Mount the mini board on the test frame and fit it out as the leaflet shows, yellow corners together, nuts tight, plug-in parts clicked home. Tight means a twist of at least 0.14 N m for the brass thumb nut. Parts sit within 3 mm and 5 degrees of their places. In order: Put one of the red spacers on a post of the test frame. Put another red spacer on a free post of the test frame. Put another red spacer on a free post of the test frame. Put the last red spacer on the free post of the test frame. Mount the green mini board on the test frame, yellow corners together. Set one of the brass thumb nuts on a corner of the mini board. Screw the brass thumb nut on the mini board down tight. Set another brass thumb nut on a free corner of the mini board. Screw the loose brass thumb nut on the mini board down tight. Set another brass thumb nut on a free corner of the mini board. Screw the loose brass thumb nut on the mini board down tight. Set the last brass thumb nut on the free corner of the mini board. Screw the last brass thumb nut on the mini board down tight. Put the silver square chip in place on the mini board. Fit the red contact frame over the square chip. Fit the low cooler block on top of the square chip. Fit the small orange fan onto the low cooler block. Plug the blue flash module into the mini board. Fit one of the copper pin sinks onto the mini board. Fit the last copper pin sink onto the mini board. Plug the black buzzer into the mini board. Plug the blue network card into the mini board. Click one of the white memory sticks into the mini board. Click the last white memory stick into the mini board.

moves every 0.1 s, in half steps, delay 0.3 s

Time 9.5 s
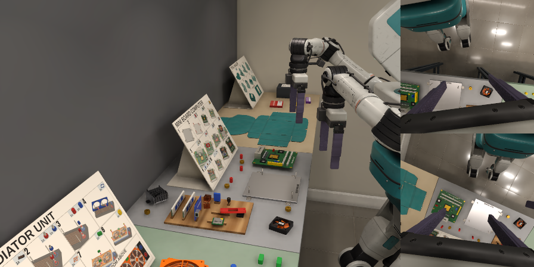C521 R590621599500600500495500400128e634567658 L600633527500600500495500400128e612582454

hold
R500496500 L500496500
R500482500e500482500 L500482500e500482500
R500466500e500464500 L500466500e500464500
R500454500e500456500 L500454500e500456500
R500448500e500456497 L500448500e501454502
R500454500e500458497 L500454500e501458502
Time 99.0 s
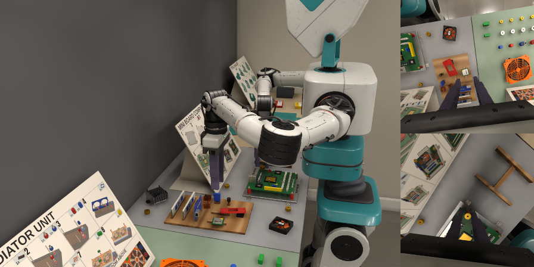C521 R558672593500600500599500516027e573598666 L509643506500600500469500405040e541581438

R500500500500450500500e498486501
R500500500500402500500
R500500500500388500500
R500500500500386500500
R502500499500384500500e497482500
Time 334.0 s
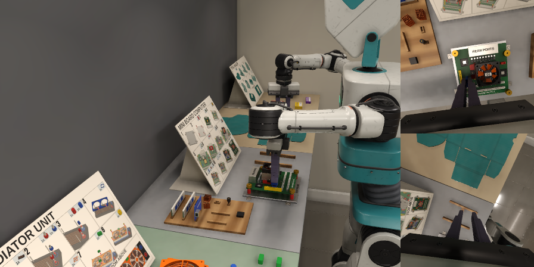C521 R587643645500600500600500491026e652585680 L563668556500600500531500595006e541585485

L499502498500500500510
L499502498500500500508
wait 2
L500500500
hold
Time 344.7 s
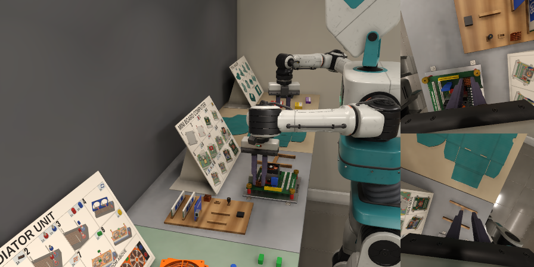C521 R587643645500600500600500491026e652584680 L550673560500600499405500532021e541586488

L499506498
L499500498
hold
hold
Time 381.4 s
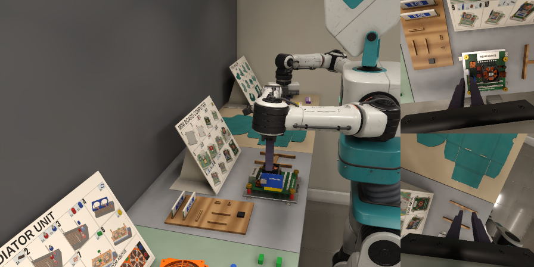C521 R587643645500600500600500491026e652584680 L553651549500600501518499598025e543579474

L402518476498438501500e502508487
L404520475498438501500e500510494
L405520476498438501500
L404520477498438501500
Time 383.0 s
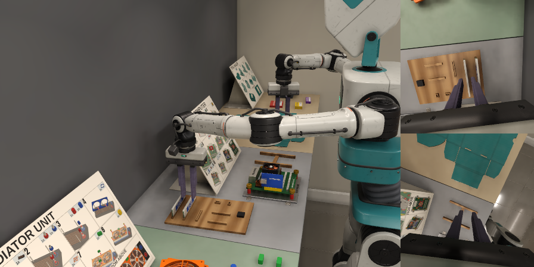C521 R587643645500600500600500491026e652584680 L485667532501600500404500527025e541589483

hold
hold
L500500500
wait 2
L500516500
L503530500
L503534500
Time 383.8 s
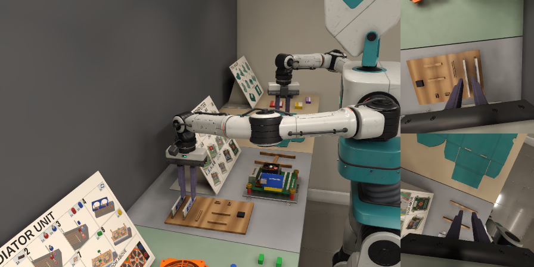C521 R587643645500600500600500491026e652584680 L485667532500600500404500528025e541589483

L501528502
L500516500
L500506500
hold
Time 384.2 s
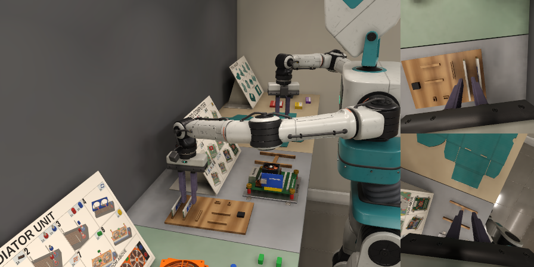C521 R587643645500600500600500491026e652584680 L486674532500600500404500528025e541592483

hold
L501500502500500500476
hold
hold
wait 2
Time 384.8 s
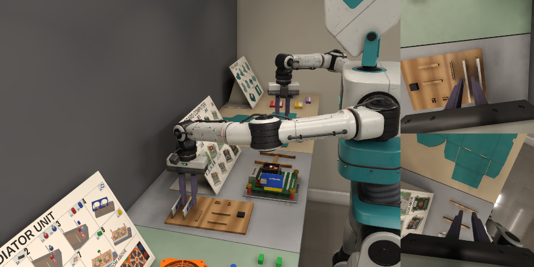C521 R587643645500600500600500491026e652584680 L486675532500600500404500528025e541593484

hold
hold
hold
L500476500
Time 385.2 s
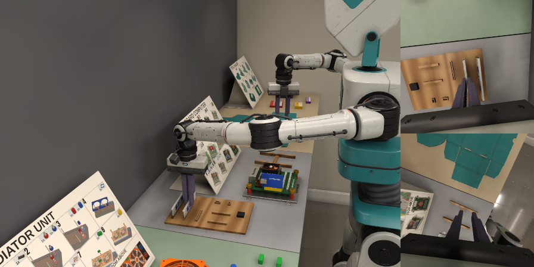C521 R587643645500600500600500491026e652584680 L486675532500600500404500528005e541593484

L503450500
L514428504
L530418511e501452480
L552426521499502498500
L575440528
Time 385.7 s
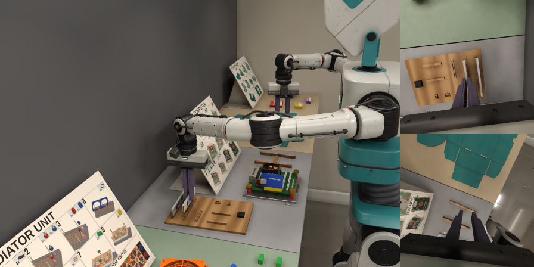C521 R587643645500600500600500491026e652584680 L487665533500600500404500528005e541588481

L586450532
L590454533
L591460535e505472493
L592464536500502497500e504472499
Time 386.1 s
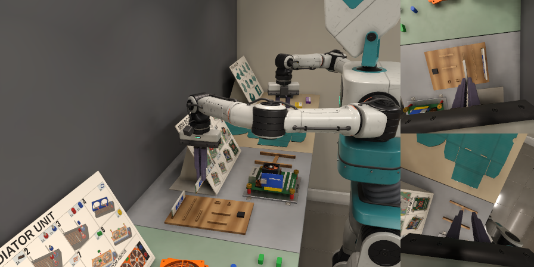C521 R587643645500600500600500491026e652584680 L502651538499600500404499529005e542580475

L594468538e502478506
L596472538e502478511
L596480538
L596488538
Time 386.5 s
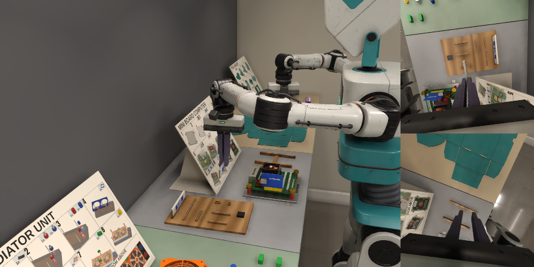C521 R587643645500600500600500491026e652584680 L522642546500600500404500529005e543574474

L596496538500502500500
L599504538
L599510538500502497500
L596516538e500492555
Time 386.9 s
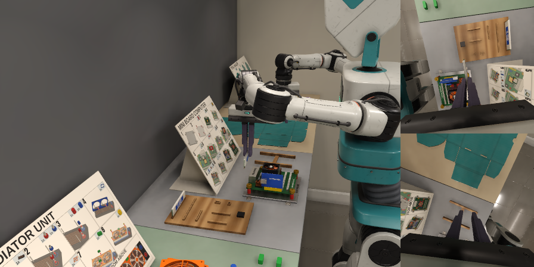C521 R587643645500600500600500491026e652584680 L543639555499600500405499530005e543571480

L595522537
L591528535
L568550526502502499500
L539572514
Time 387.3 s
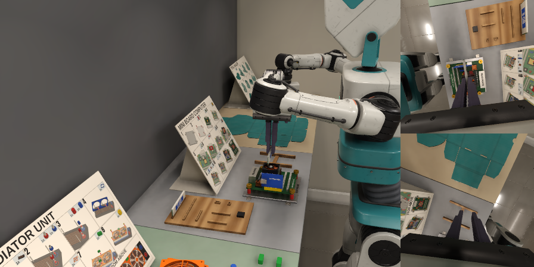C521 R587643645500600500600500491026e652584680 L565643563500600499405500530005e543569492

L518574506
L504564502
L500548500e499520508
L500532500
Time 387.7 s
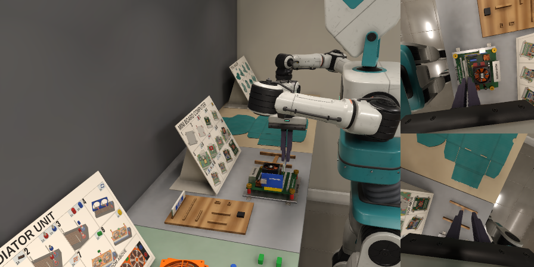C521 R586643645500600500600500491026e652584680 L575656567500600500405500531005e543576501

L500516500
hold
hold
hold
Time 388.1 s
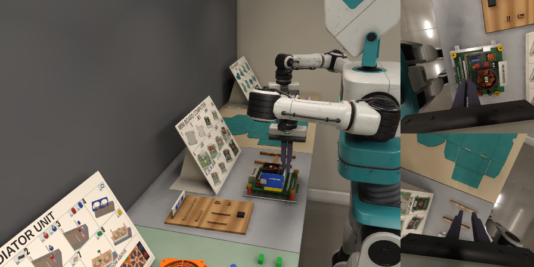C521 R587643645500600500600500491026e652584680 L576664567500600500405500531005e542579502

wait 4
L497500500
L496502498
L495504497
L493504498
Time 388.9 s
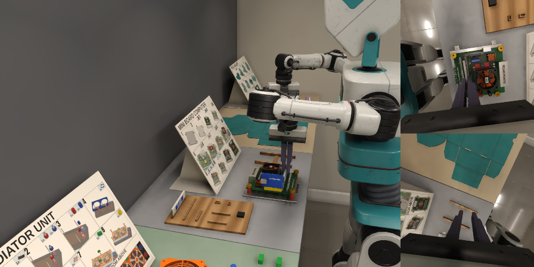C521 R587643645500600500600500491026e652584680 L575664567500600500405500531005e542579502

L494504500
L497506500
L499508498
L500510500
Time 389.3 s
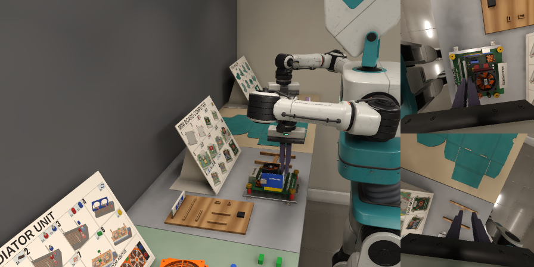C521 R587643645500600500600500491026e652584680 L574665567500600500405500531005e542580501

L500510500
L500508500
L502508499
L500500500
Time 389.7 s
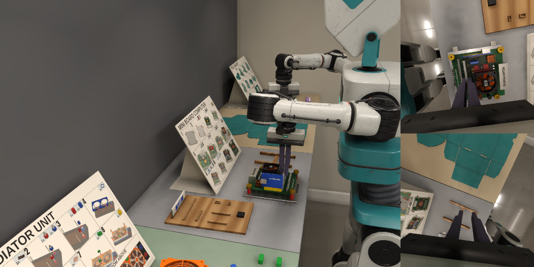C521 R587643645500600500600500491026e652584680 L574667567500600500405500531005e542581501

hold
hold
hold
hold
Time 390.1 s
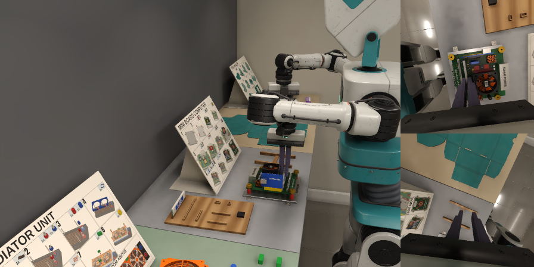C521 R587643645500600500600500491026e652584680 L574667566500600500405500531005e542581501

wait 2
L503502500
hold
L503502500
L501502502
L498502501
L497500500
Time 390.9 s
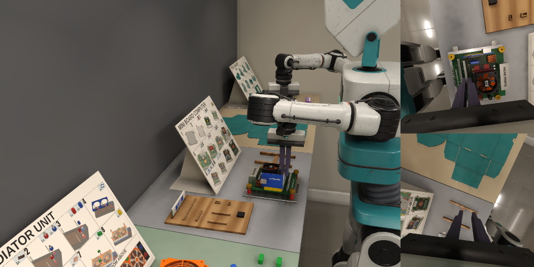C521 R587643645500600500600500491026e652584680 L574668567500600500405500531005e542581501

L499500498
L500500497
L503500497
L504500499
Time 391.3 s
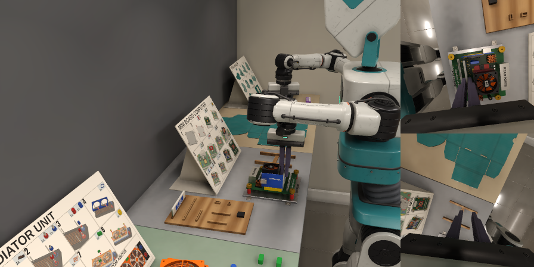C521 R587643645500600500600500491026e652584680 L574668566501600500405500531005e542581501

L503500500
L501500502
hold
L500500500500500500500
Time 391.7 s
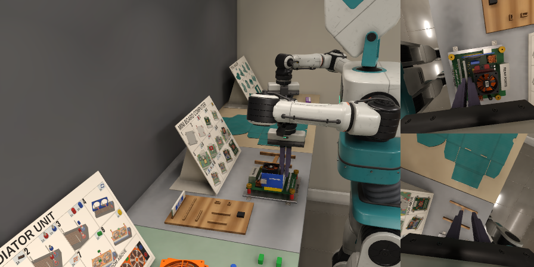C521 R586643645500600500600500491026e652584680 L574668566500600500405500531005e542581501

hold
hold
L500506500
L500510500
L500512500
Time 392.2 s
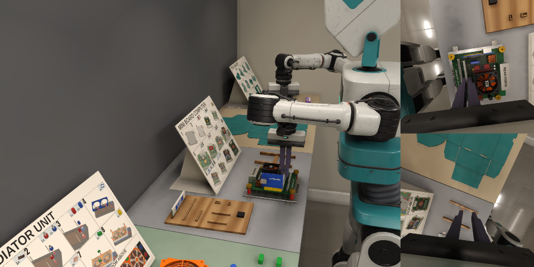C521 R587643645500600500600500491026e652584680 L574668566500600500405500531005e542581501

L500516500
L500520500
L500524500
hold
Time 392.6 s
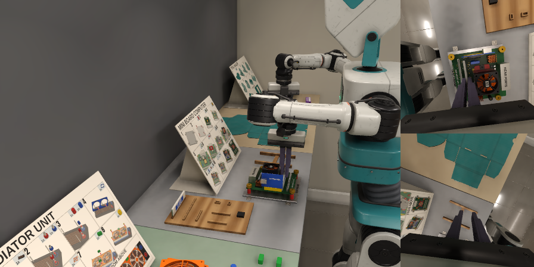C521 R587643645500600500600500491026e652584680 L574669566500600500405500531005e542582501

hold
L500518500
L500512500
L500506500
L500500500
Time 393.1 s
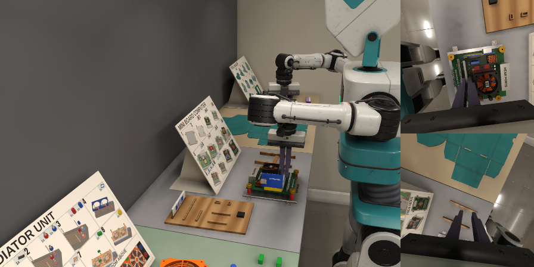C521 R587643645500600500600500491026e652584680 L574669566500600500405500531005e542582501

L500498500
hold
hold
L500498500500500500510
L500498500500500500504
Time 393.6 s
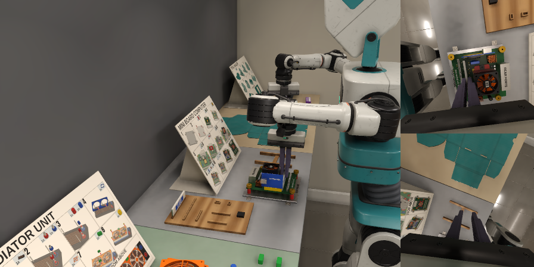C521 R587643645500600500600500491026e652584680 L574668566500600500405500531005e542582501

hold
hold
hold
hold
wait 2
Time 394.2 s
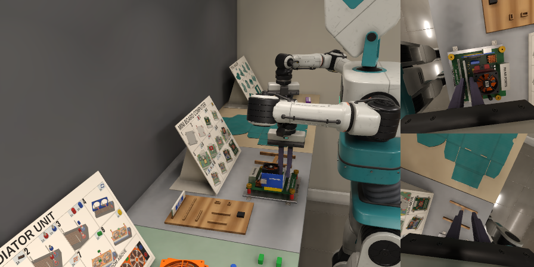C521 R587643645500600500600500491026e652584680 L574668566500600500405500531008e542582501

L500478500
L500450500
L495426497
L482416494500500500516e504452478
L450438485
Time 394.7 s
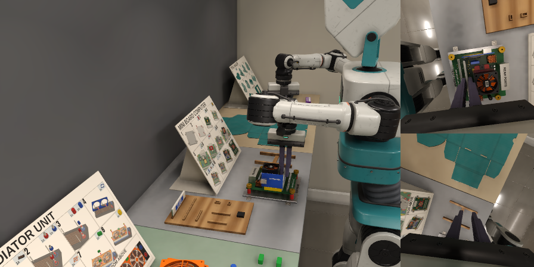C521 R586643645500600500600500491026e652584680 L574665567500600500405500531008e542579500

L420470474
L404498469
L400514467498498501500
L399518469
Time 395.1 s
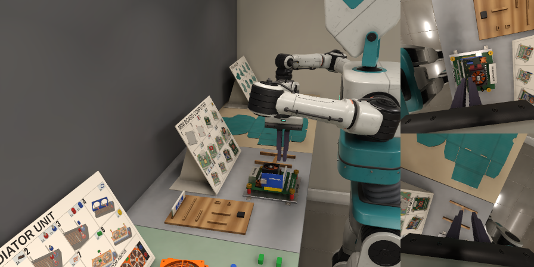C521 R587643645500600500600500491026e652584680 L567650564500600501405500531008e542573491

L399518469e501508462
L400518467500500503500
L402518469501498504500
L400518467
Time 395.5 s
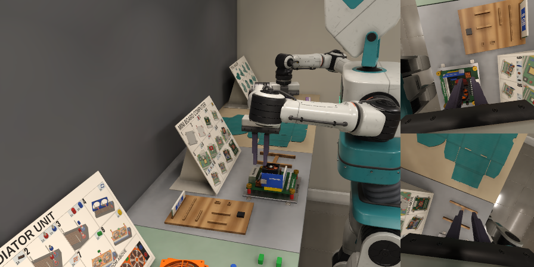C521 R587643645500600500600500491026e652584680 L544652557500600500405500531024e542576481

L399518469
L399518469
L402518469500498503500e497514508
L400518470e497508515
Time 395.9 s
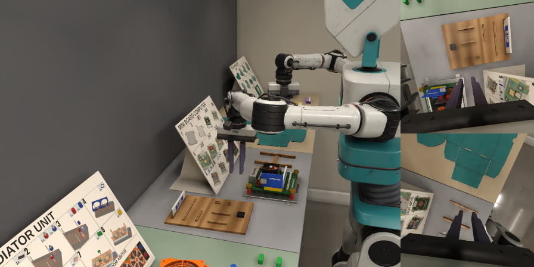C521 R587643645500600500600500491026e652584680 L522656550499600500405499530024e542580477

L400518470
L401516472501498504500
L407516472
L419514477
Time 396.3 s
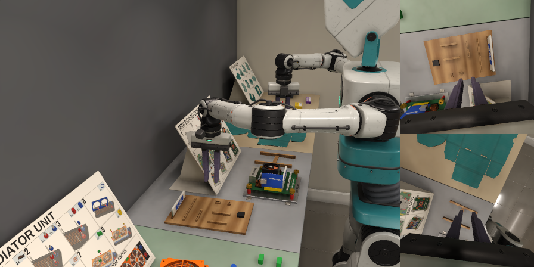C521 R587643645500600500600500491026e652584680 L500660542499600500404499529024e541584480

L433514484
L457518490
L479520497
L490512501
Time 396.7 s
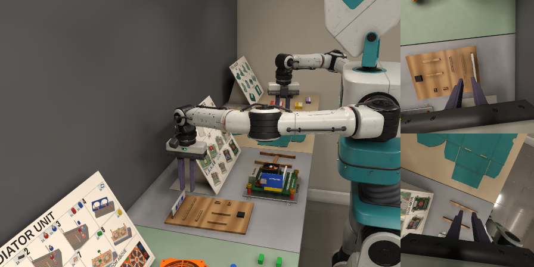C521 R587643645500600500600500491026e652584680 L481664536498600501404498528024e541589490

hold
hold
hold
hold
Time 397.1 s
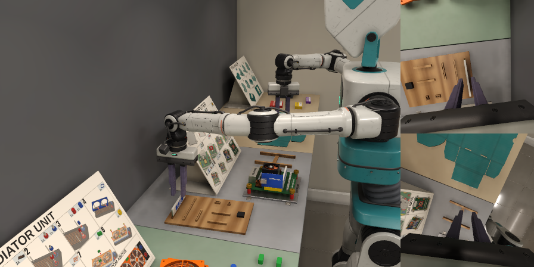C521 R587643645500600500600500491026e652584680 L476667534497600501404497528024e541591494

hold
hold
L500516503
L500532503500498500500
L498536501
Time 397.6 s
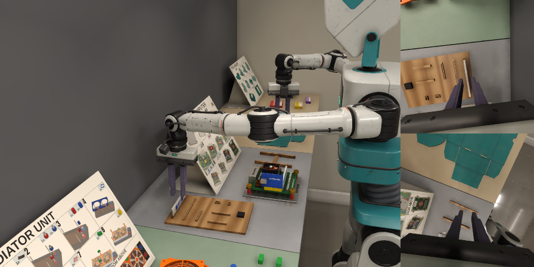C521 R587643645500600500600500491026e652584680 L476667535497600501404497528024e541591493

L498530501
L500518500
hold
hold
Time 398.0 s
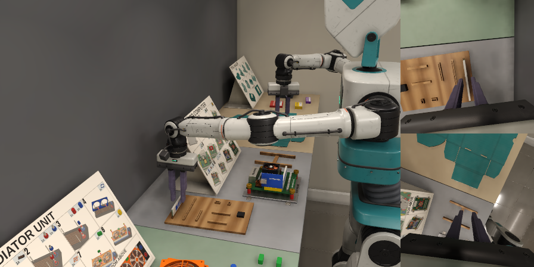C521 R587643645500600500600500491026e652584680 L476674535497600501404497527024e541595496

hold
L502500499500500500476
hold
L500498500500502500500
hold
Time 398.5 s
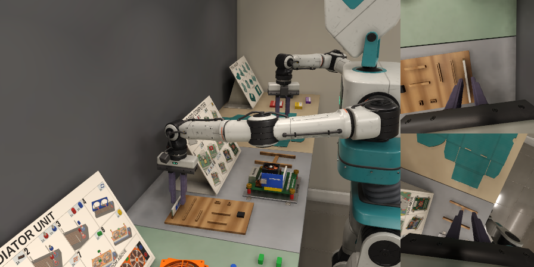C521 R587643645500600500600500491026e652584680 L476675535497600501404497527024e541595495

L500500500
hold
hold
hold
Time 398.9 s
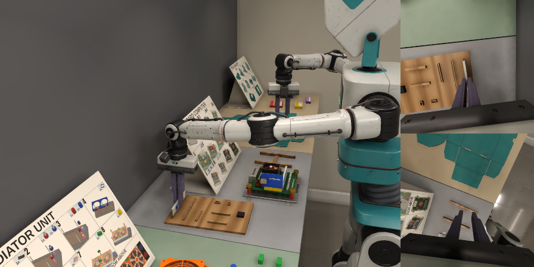C521 R587643645500600500600500491026e652584680 L476674535497600501404497528005e541595495

L503478500
L508458501e496468480
L530448501
L558452503
L581460504
L593468504500502497500
